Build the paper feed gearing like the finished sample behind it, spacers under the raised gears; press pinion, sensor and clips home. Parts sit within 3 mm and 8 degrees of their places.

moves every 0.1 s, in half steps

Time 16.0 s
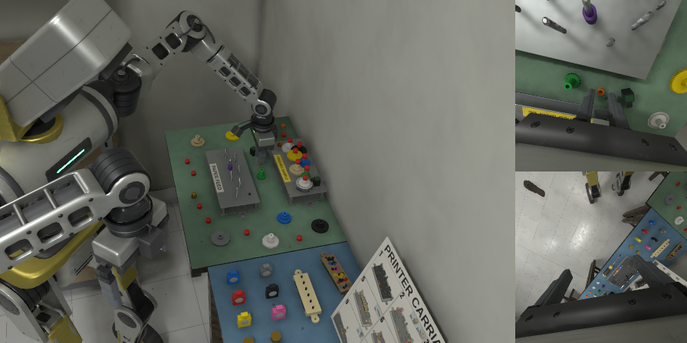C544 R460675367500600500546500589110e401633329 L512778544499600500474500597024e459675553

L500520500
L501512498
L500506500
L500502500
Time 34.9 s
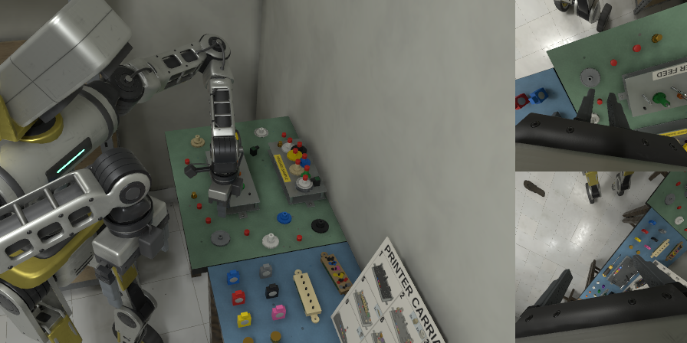C544 R461676367500600500546500589110e401632329 L487762473500600500526500597024e475684543

L487564452e536550455
L493560477e517536473
L496536494e505516489
L498512499
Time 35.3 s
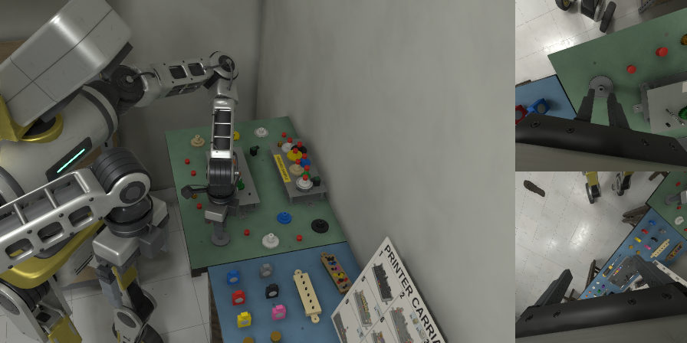C544 R461675367500600500546500589110e401632329 L486772469500600500526500597024e480692536

hold
hold
L502520501
L500538500
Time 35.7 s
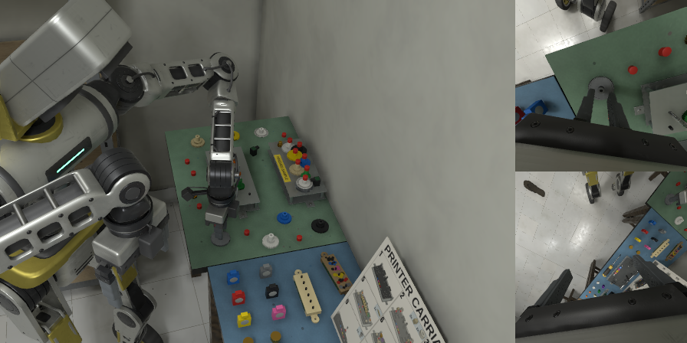C544 R460675367500600500546500589110e401632329 L486775469500600500526500597024e480693535

L500534500
L500520500
L500510500
L500506500
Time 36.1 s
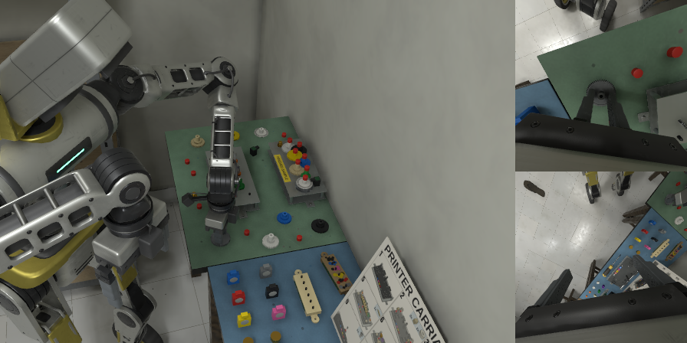C544 R461675367500600500546500589110e401632329 L486780469500600500526500597024e481695534

hold
hold
L500500500500500500485
hold
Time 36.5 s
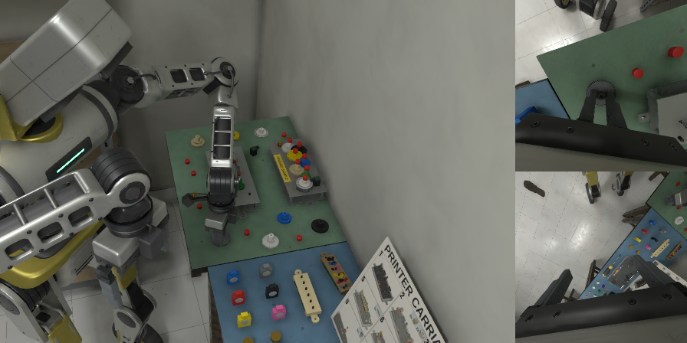C544 R461675367500600500546500589110e401632329 L486780469500600500526500597013e481695534

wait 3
L500500500500500500495
hold
hold
L499468502
L500434504
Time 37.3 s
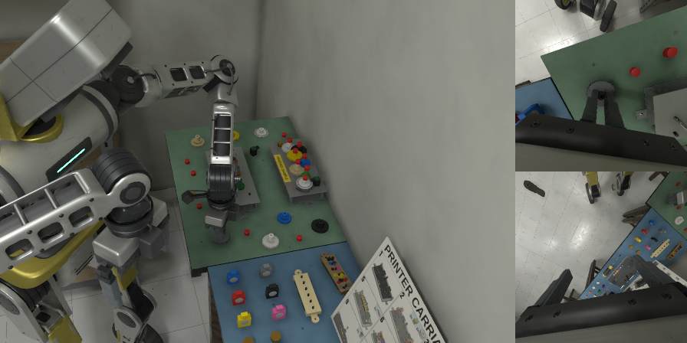C544 R461675367500600500546500589110e401632329 L486775469500600500526500597013e480694535

L507414519
L512412536500500500500
L519430559
L526454582
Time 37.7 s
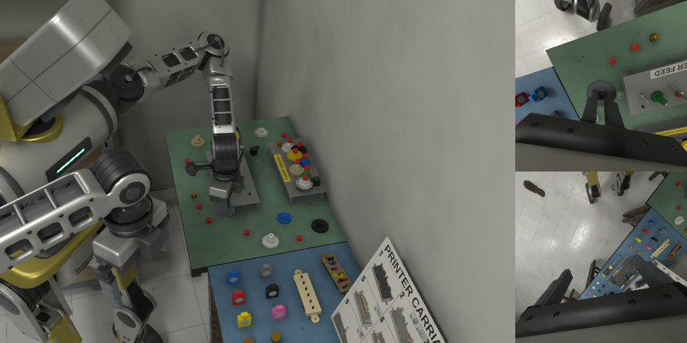C544 R461675367500600500546500589110e401632329 L489759479500600500526500597013e474683544

L531478596
L531496596
L527508581
L520512562
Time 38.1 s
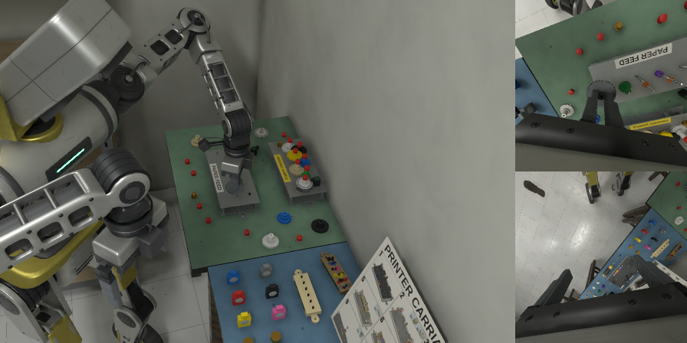C544 R460675367500600500546500589110e401632329 L495758498500600500526500597013e461671552

L510510535
L503504512
hold
hold
hold
